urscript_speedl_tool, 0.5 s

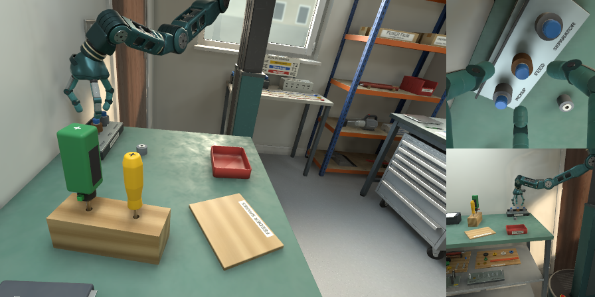R -353 277 708, 0 100 0, 100 0 10, 66, tips 0 -41 152, 36 21 153, -36 21 153. Base. Camera 393, 6 45 89, 99 -13 0

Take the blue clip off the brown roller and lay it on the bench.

speedl(in_tool([0.004, 0.001, 0.028, 0.00, 0.00, 0.00]), a=5)
rq_move(173)
set_thumb([0.000, 0.022, 0.000])
set_index([-0.021, -0.011, 0.000])
set_middle([0.020, -0.013, 0.000])
set_base([0.000, 0.000, 0.000])
